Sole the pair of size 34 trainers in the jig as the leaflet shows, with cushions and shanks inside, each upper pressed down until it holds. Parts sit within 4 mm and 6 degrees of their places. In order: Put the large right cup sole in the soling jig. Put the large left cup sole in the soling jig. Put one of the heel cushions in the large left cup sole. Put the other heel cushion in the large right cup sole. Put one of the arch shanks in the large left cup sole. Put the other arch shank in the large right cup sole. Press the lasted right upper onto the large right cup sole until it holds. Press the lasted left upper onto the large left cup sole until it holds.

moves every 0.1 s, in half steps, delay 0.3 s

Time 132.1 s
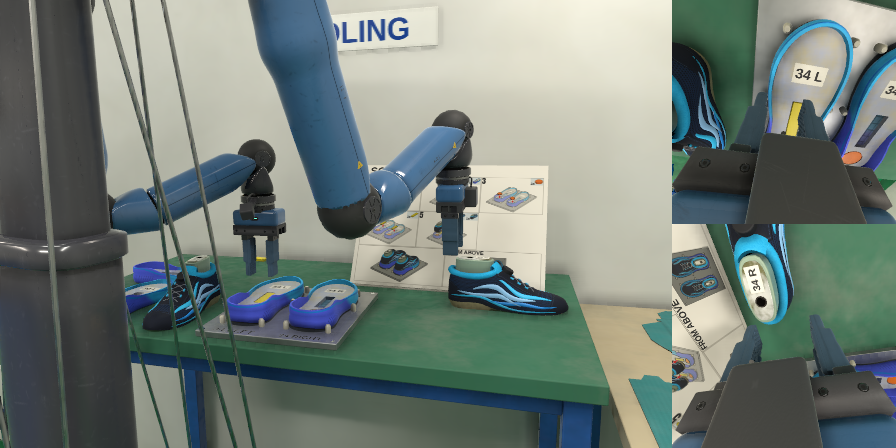C510 R559561523503600504466505406056e505531464 L460574531501600500595499470037e392537494

R507498499 L481506600
R499498498500500500500 L478506600502504499500
L479508602502504499500
L482510602501504502500
L482508602501504502500
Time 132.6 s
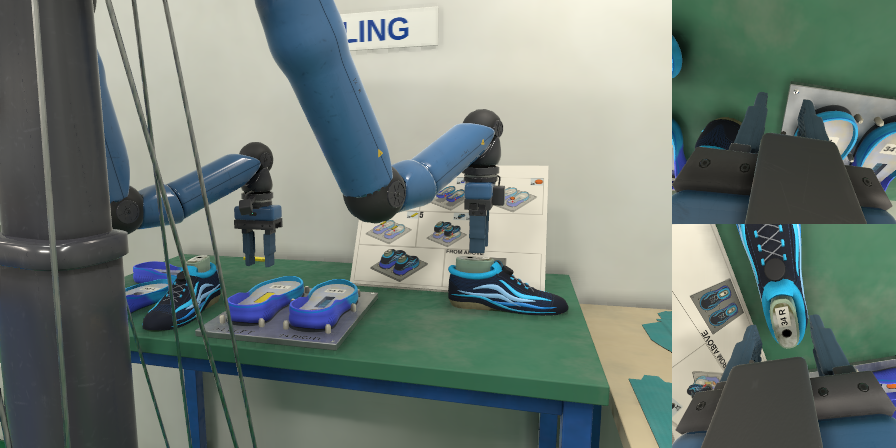C510 R569561524500600500466500406056e514526471 L455576559500600500595500467037e400535503

L482508602503504500500
L482508602503504500500
L482506602506504498500
L483506603509504495500
L483508603513504494500
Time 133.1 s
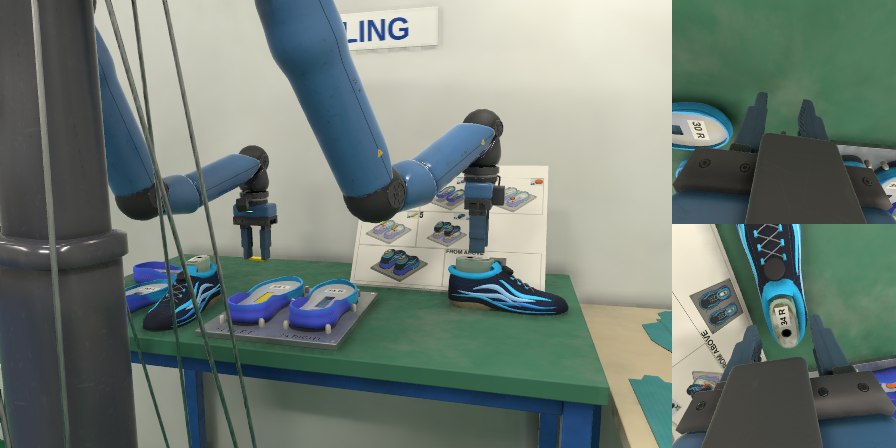C510 R569561524500600500466500406056e514526471 L450578587500600500593500464037e406531519

L485508605518504493500
L485506605519504492500
L486506601519504492500
L488504581516502495500
L492502558512502496500
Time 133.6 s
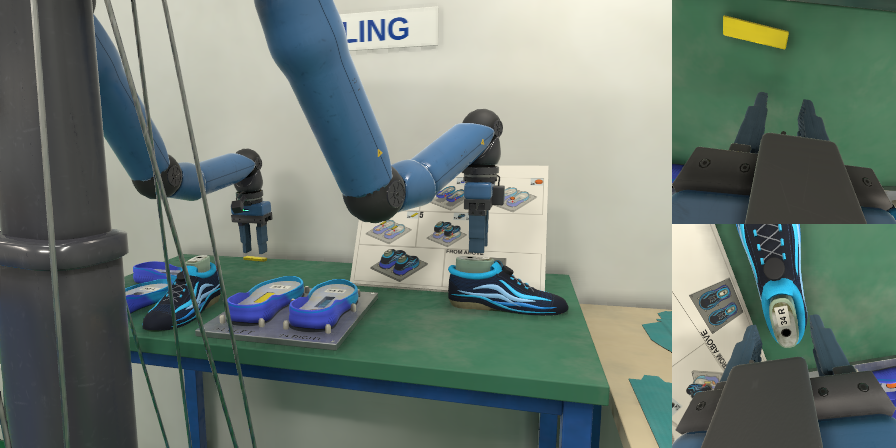C510 R569561524500600500466500406056e514526471 L445580616505599510592499460037e409523536

L495500529
L499500508
hold
hold
hold
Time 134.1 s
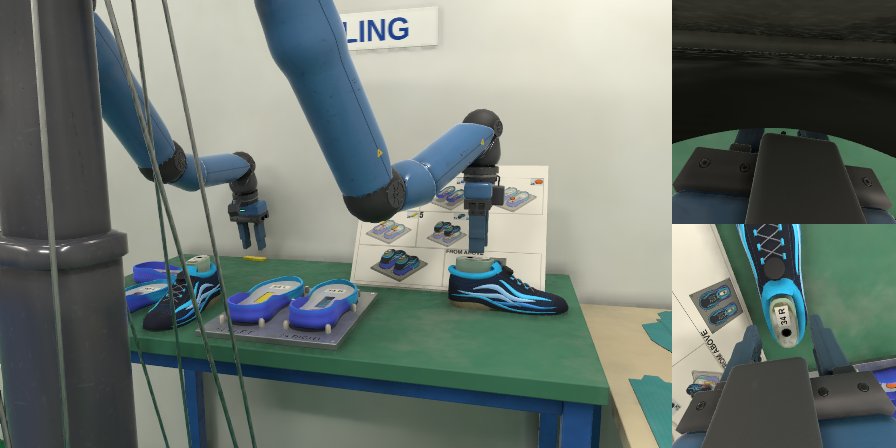C510 R569561524500600500466500406056e514526471 L442581632509598520591500458037e409516546

hold
L500500500500500500540
L500500500500500500540
L500498500500500500540
L500498500500500500540
L500498500500500500540
L499500498500500500532
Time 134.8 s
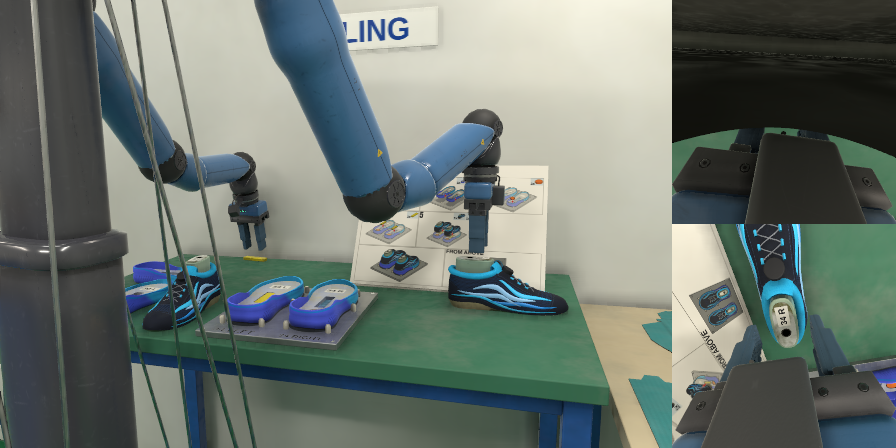C510 R569561524500600500466500406056e514526471 L442582632509598520591500458037e409516546

hold
hold
hold
hold
hold
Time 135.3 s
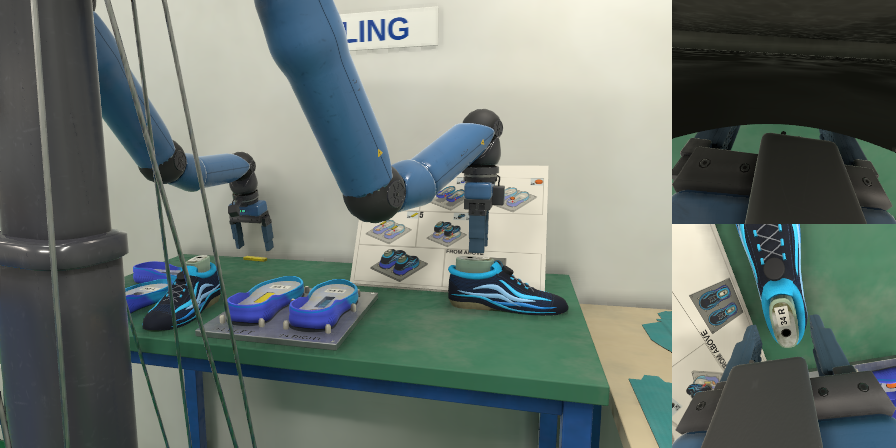C510 R569561524500600500466500406056e514526471 L442582632509598520591500458084e409516546

hold
R498524501 L499518498
R497548503 L500534497
R498546501 L500534497
R500530500 L500524500
R499516498
L499502498
hold
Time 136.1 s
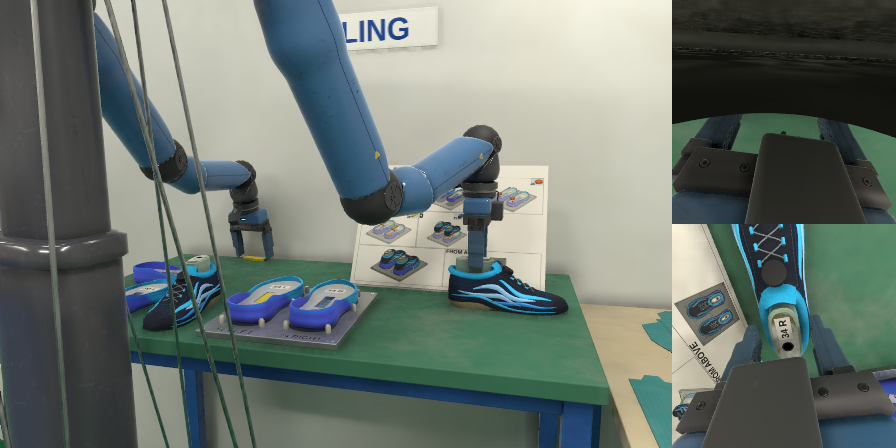C510 R569570524500600500466500406056e513527470 L442588632509598520591500458084e409515546

hold
R500498500500500500464 L500498500500500500481
hold
R500500500
L500500500
hold
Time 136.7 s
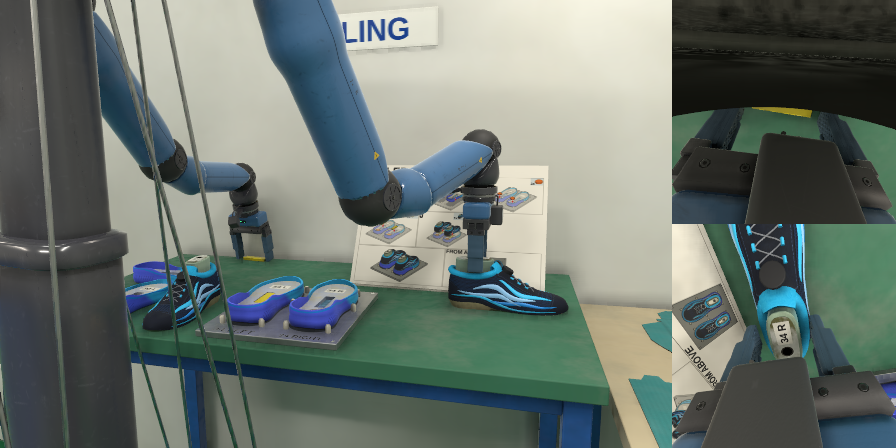C510 R569571524500600500466500406056e513527469 L442589631509598520591500458084e409515547

hold
hold
hold
R496480498500494500500 L506482488498500501493
R491464495500488500500 L512468470495500504500
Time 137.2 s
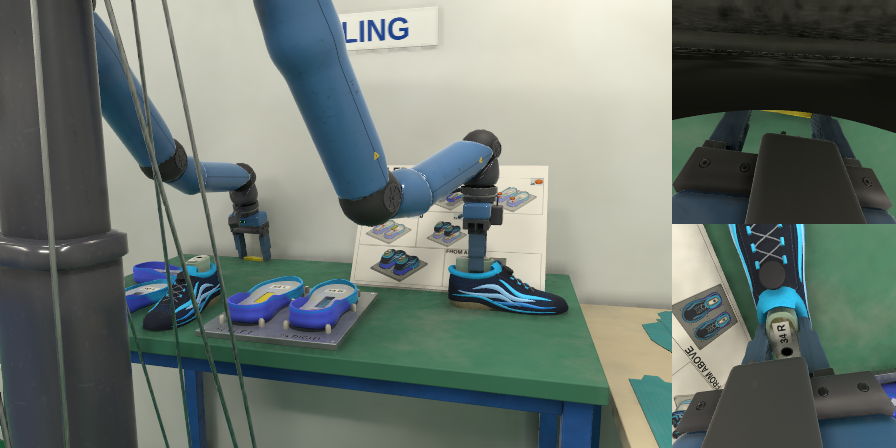C510 R569571524500600500466500406032e513527469 L442589631509598520591500458067e409515547

R483464488500472497500 L521474440489500506500
R469474481500456497500 L529486412485502507500
R461484477500446497500 L534494398483504508500
R458490477502444496500 L537496396483508508500
R460496479503444495500 L537498396483522508500
